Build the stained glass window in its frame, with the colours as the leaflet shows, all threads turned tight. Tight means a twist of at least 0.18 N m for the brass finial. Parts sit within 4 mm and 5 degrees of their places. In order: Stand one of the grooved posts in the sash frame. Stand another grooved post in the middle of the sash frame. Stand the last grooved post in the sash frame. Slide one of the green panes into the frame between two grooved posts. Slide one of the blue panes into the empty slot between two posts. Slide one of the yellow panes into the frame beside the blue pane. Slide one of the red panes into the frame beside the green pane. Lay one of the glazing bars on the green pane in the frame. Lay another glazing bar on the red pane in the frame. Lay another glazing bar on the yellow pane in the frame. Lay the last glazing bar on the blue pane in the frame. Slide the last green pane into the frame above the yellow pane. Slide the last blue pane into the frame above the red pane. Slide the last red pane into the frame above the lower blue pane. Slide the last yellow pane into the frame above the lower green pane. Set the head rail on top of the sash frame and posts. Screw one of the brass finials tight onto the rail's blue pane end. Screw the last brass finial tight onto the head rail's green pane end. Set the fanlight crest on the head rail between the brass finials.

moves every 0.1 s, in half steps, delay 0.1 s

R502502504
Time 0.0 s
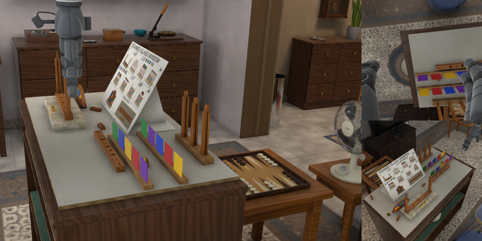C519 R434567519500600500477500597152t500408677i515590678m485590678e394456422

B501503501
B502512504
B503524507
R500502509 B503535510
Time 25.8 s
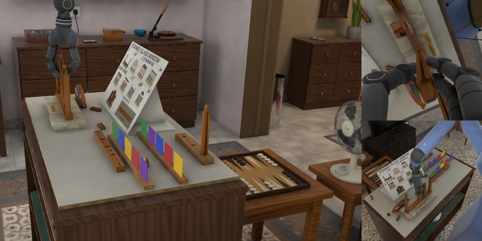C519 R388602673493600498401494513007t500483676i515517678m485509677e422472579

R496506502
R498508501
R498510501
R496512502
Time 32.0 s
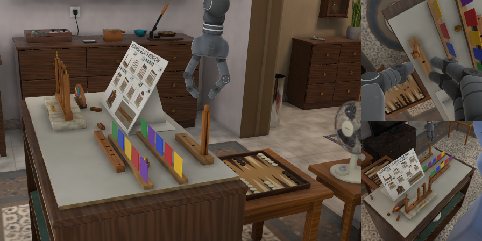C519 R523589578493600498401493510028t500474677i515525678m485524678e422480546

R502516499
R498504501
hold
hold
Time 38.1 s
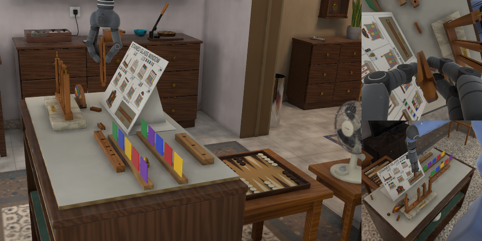C519 R428582664495600497401496511007t500484677i515519678m485509677e416462564

R418506575e504500563
R416506574e503502565
R416508574e503504565
R415514568501502502500e502506564
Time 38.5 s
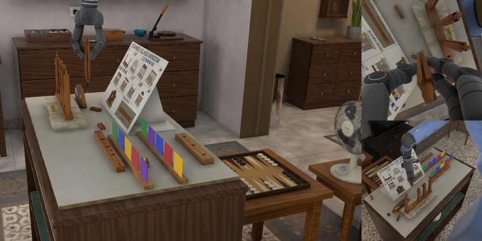C519 R411583680495600497401495512007t500484677i515518678m485509677e417461579

R413530544e505516551
R411546523e511526537
R421556502e514530524
R438556492
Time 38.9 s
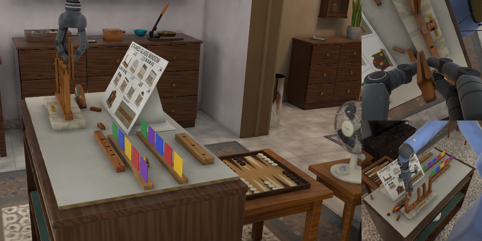C519 R392590690494600497401495513007t500484677i515518678m485509677e417464592

R463548491
R483536497
R493518499
R496506500
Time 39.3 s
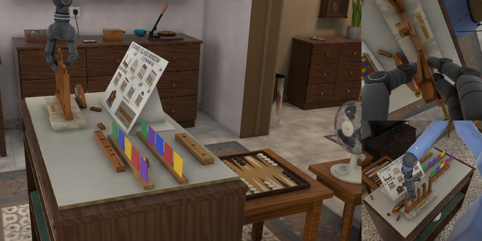C519 R383600689494600497401494513007t500484677i515518678m485509677e420470596

R496500502502502499500
hold
R498500501500500500500
hold
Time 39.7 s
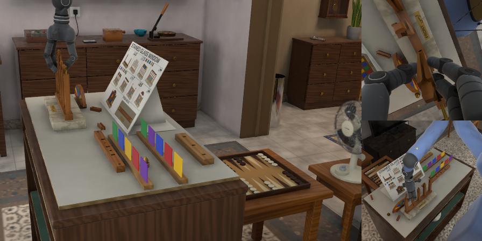C519 R383600689494600498401494514007t500484677i515518678m485509677e420471596

R498502501
R497506499502498499500
R497510499
R497510499
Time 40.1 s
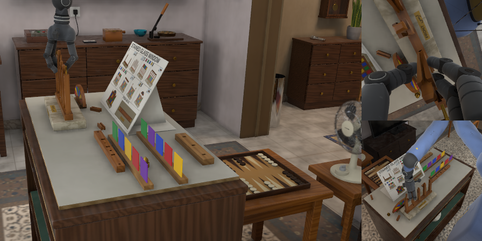C519 R383601689494600498401494513007t500484677i515518678m485509677e421472595

R498508501
R496510502
R496512502
R498516501
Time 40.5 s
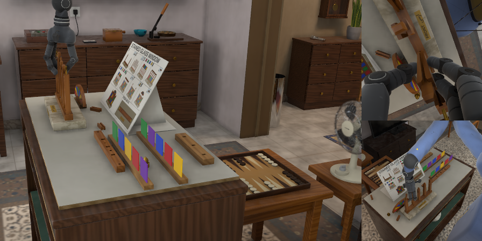C519 R383603689494600498401494513007t500484677i515518678m485509677e421473596

R498520501
R498522501e502506504
R498522501
R496514502
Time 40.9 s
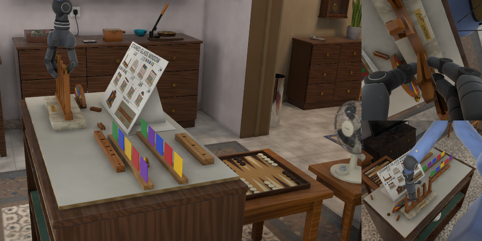C519 R383607689494600498401494513007t500484677i515518678m485509677e422475597

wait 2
Ri500496499
Rt500501500i500499500
Rt500499500i500501500m500501500
Rt500498500i500502500m500503500
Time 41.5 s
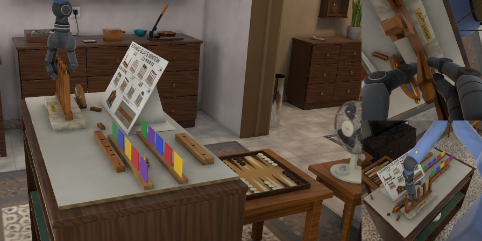C519 R383608689494600498401494513007t500484677i515519678m485509677e422476597

Rt500496500i500503500m500504500
Rt500495500i500504500m500505500
Rt500490500i500509500m500514501
Rt500492500i500505500
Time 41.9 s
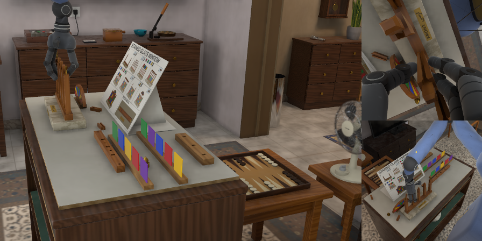C519 R383608689494600498401494513014t500480677i515522679m485512677e422476597

Ri500501499
Rm500504500
hold
Rt500500499
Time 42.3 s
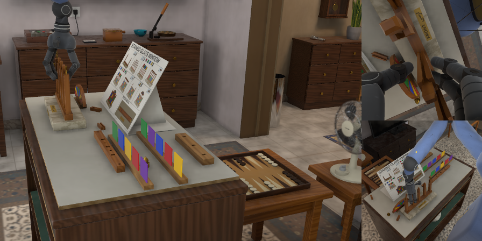C519 R383608689494600499401494513030t500473676i515525678m485525678e422476597

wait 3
R498484501
R498464501
R496440502
R496422500t500503500i500497500m500496500e479448475
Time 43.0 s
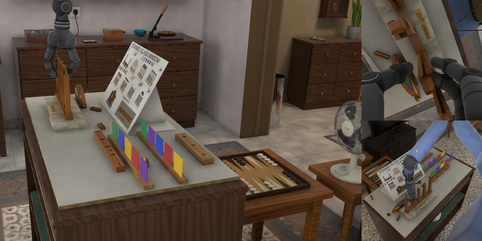C519 R383604689494600499401494513030t500473676i515525678m485525678e421474596

R503406496499498498500t500504500i500496500m500495500e473436467
R512402492499496498500t500504500i500496500m500495500e472436456
R535414476500492500500t500504500i500496500m500496500e476448441
R558432459500488500500t500504500i500496500e480460427
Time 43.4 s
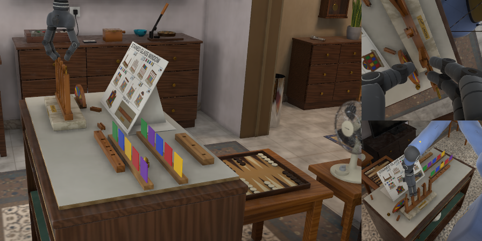C519 R384585688495600499401495511023t500476676i515522678m485521678e416461589

R569462440500484500500t500502500i500499500e488480419
R570490429500484500500t500502500i500498500e494496419
R565516422497484499500m500498500
R557532419499486498500m500499500
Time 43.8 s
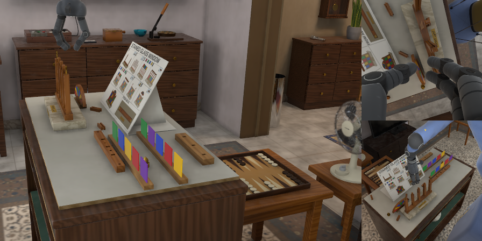C519 R399575675495600499400495500017t500480676i515519678m485518678e413456571

R552542419499486498500t500502500i500499500m500498500e506526424
R554544418499486498500t500500501m500501500e502524426
R554542418499486498500m500501500e500524427
R556542418499486498500t500499500e498528428
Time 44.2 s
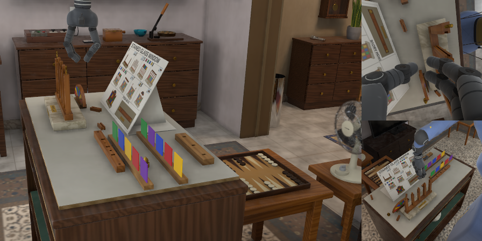C519 R412583657495600499401495489014t500481676i515518678m485517678e415462554

R556542418499486498500e497528428
R554542418499486498500e494530432
R554542418499484498500e492528433
R557542419499486498500e491530435
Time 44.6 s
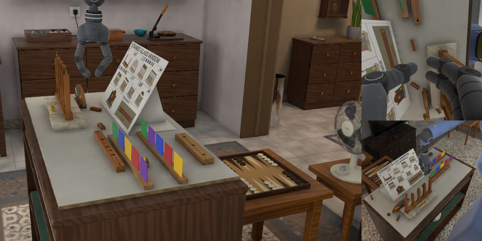C519 R425592639495600499402495479015t500480676i515518678m485518678e414468538

R557540419499486498500e490530438
R554542418499486498500e489528441
R554542418501486497500e488530443
R550546425499486498500e495548443
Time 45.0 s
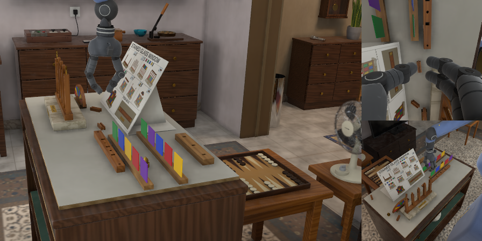C519 R438601621495600498405495468015t500480676i515518678m485518678e412475525

R540556441499490498500e503568452
R527564460499494498500
R513554481
R502536495
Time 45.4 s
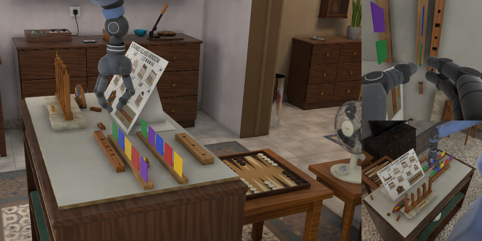C519 R448614607496600499408495460015t500480676i515518678m485518678e412487515

R496518502
hold
R498500501
hold
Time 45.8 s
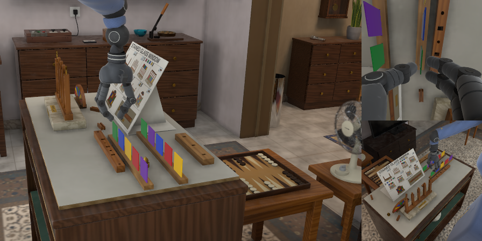C519 R448619606496600498408496460015t500480676i515518678m485518678e413489515

hold
hold
R496510502
R496520502
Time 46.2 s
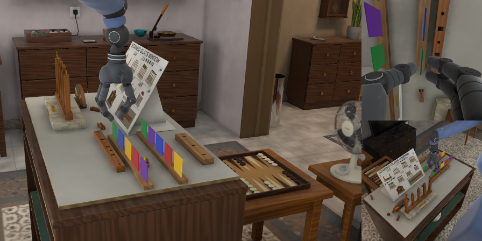C519 R448619606496600498408496460015t500480676i515518678m485518678e413489515

R498530501
R498534501e508532494
R498530501500502500500e507536492
R497520499e503532488
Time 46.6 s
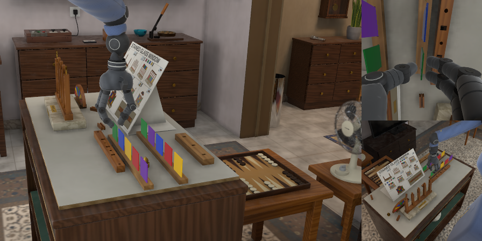C519 R448625606496600498408496460015t500480676i515518678m485518678e415494516

R496510502
R496504502
hold
Rt500504500i500497500m500496500
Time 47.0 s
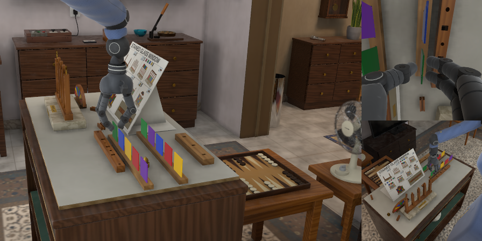C519 R448627606496600498408496461015t500480676i515518678m485518678e415498515

Rt500505500i500496500m500495500
Ri500496500m500495500
Rt500505500i500496500m500495500
Rt500505500i500496500m500495500
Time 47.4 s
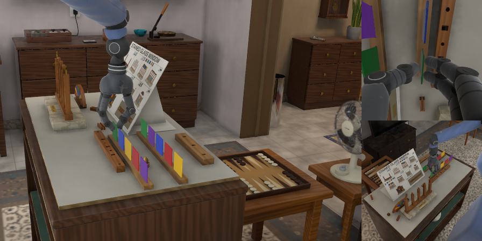C519 R448627606496600498408496461006t500485676i515514678m485513678e415498515

Rt500505500i500496500m500495500
Rt500500501i500496500m500498500
Rt500502499i500499500m500498499
Rt500505498i500498499m500496498
